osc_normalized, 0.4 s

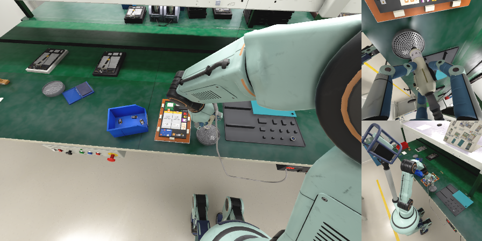R 385 130 128, 25 -40 -88, 73 -52 44, 31, tips 0 -20 145, 20 13 145, -23 13 145. Base. Head 5 58. Camera 50 216 636, 53 5 -85, 9 -100 0

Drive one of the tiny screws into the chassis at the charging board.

[-0.013, 0.029, 0.015, -0.069, -0.018, 0.230, 0.78, 0.000, 0.000, 0.000, 0.000, 0.000, 0.000, 0.000, 0.000, 0.000, 0.000, 0.000, 0.000, 0.000, 0.000]
